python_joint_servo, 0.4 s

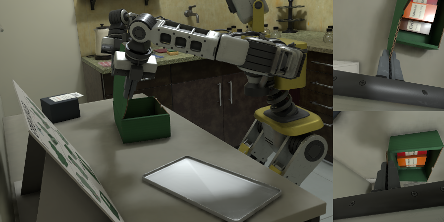R joints 107 38 -88 83 -71 78 -43, 537 -119 169, 23 41 -88, -97 6 -22, 2. L joints 108 45 -90 74 -65 83 -63, 552 207 170, 19 -42 -89, -97 3 -22, 2. Torso joints 301. Base. Camera 732 1276 447, -25 -92 -30, -96 28 -7
right.servo_j([1.870, 0.669, -1.529, 1.448, -1.240, 1.354, -0.744])
right.gripper.move(0.002)
left.servo_j([1.889, 0.781, -1.576, 1.293, -1.140, 1.446, -1.095])
left.gripper.move(0.002)
torso.move(0.301)
base.move(0.000, 0.000, 0.000)

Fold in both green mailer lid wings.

right.servo_j([1.915, 0.803, -1.593, 1.763, -1.474, 1.173, -0.105])
right.gripper.move(0.000)
left.servo_j([1.928, 0.932, -1.627, 1.679, -1.340, 1.175, -0.430])
left.gripper.move(0.000)
